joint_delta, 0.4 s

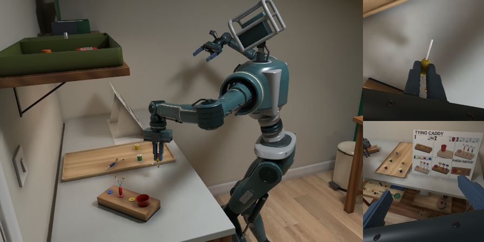R joints 66 79 -34 106 -50 66 -42, 446 -269 1235, 43 80 -42, 90 -40 16, 110. L joints 42 94 -50 120 -99 87 -48, 320 460 939, -3 17 -98, -97 -25 -1, 11. Torso joints 400. Base. Camera -316 1412 1536, 45 -82 -36, -88 -46 -4

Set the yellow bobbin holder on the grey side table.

L460501458549453442571489 B500500500
